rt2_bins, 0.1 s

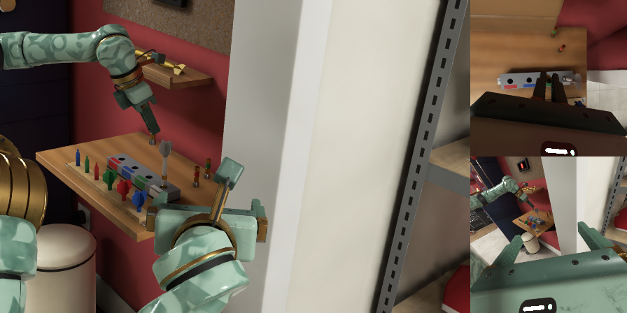R 367 -302 264, 63 76 -17, 77 -64 0, 110. L 618 227 149, 43 -10 -90, -21 -98 0, 11. Base. Camera -51 -810 616, 61 69 -39, 77 -63 9

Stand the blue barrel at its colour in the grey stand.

0 128 128 128 128 128 128 0 125 138 118 128 128 128 255 128 128 128
